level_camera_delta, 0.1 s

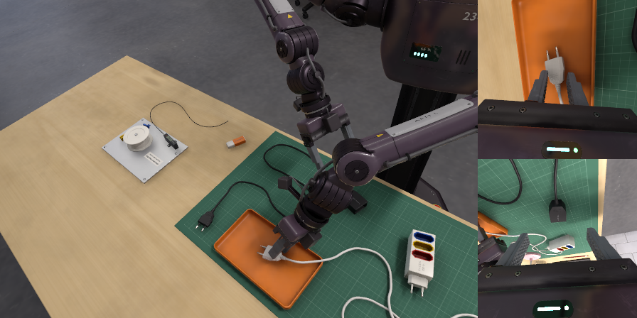R 149 613 516, 30 82 -49, 85 0 53, 90. L -10 700 328, -52 84 -14, 67 51 53, 29. Base. Camera 1584, -11 74 66, 99 15 0

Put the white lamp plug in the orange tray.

R500500500500500500500 L500500500500500500503 B500500500
